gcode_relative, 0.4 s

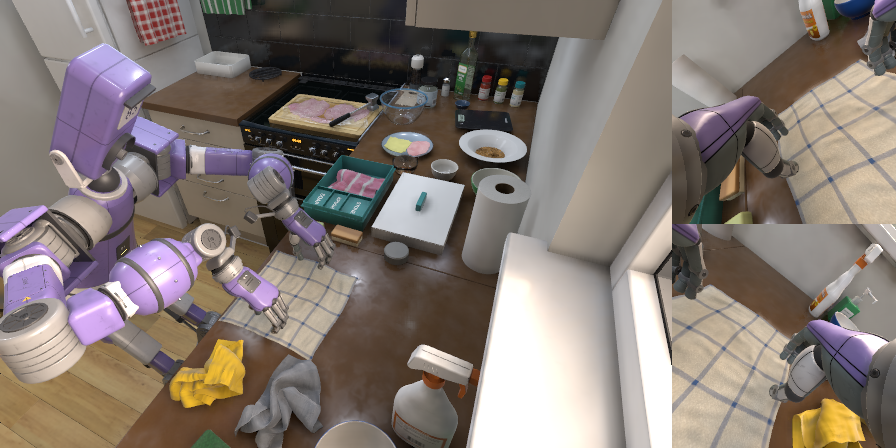R 534 -107 49, 2 -1 -100, 99 -17 2, 45, tips 15 17 124, 21 77 125, 4 77 125, -13 78 121. L 568 77 48, 2 0 -100, -98 17 -2, 46, tips 15 -17 124, 21 -77 126, 4 -77 126, -13 -78 122. Base. Camera 854 -534 754, -25 71 -66, 96 29 -5

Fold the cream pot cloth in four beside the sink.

T1 G91 G1 X0.2 Y0.0 Z-25.5 A0.0 B0.0 C0.0 S45.4
T2 G91 G1 X0.4 Y-0.2 Z-26.0
